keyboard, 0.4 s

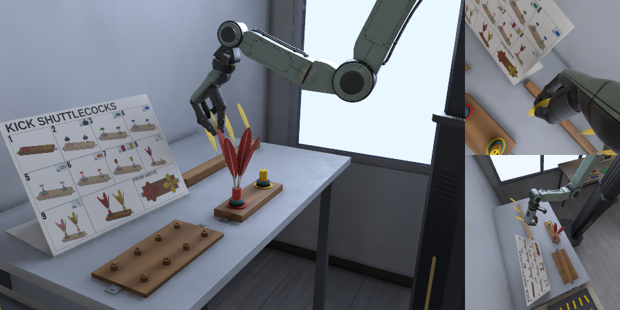R -43 335 1259, 31 94 -12, -90 33 27, 0, tips 21 44 149, 31 62 150, 8 61 150, -13 50 71. Base. Camera 1344, 0 31 95, 100 -1 0

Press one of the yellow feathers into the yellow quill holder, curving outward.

> a57 f14 w40 e10 thumb 0 -1 0 ring 0 0 2
